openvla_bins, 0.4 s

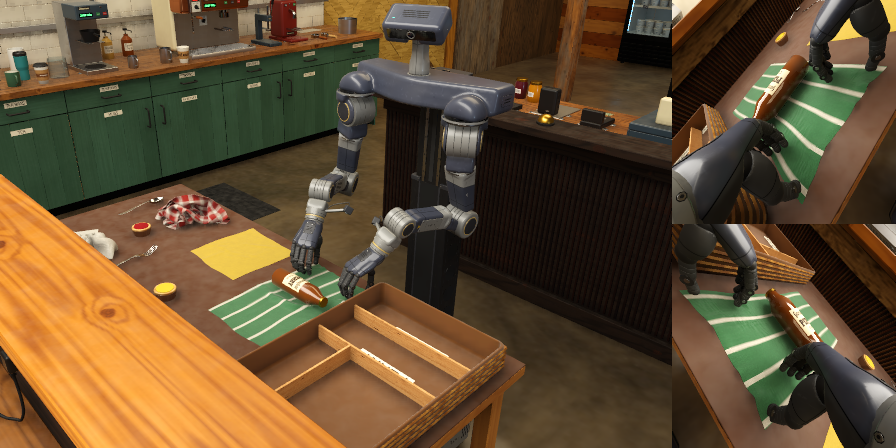R -75 129 1871, -2 91 42, -36 39 -85, 52, tips 15 13 124, 21 80 126, 3 81 126, -12 81 121, -28 83 109. L 61 190 1747, -2 90 44, 94 -12 30, 52, tips 15 -13 124, 21 -80 125, 4 -80 126, -13 -81 121, -28 -82 109. Base. Camera 964, 0 -90 -44

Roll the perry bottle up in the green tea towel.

128 130 129 128 128 128 139 128 128 128 128 128 128 128 128 128 128 128 128 128 128 128 128 130 129 128 128 128 140 128 128 128 128 128 128 128 128 128 128 128 128 128 128 128 128 128 128
